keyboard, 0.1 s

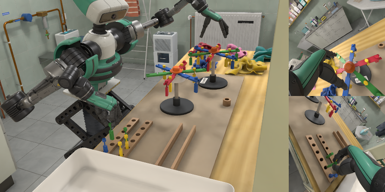R -159 520 857, 1 100 0, 100 -1 10, 7, tips 15 36 124, 24 58 125, 7 59 125, -10 41 61, -21 40 55. L 324 373 1402, 0 100 -1, -97 0 25, 96, tips 15 12 123, 21 -106 124, 4 -106 125, -13 -107 122, -28 -104 102. Base. Camera 640, -3 44 90, 100 7 0

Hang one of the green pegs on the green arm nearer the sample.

R> d12 r17 s2 q1 x7
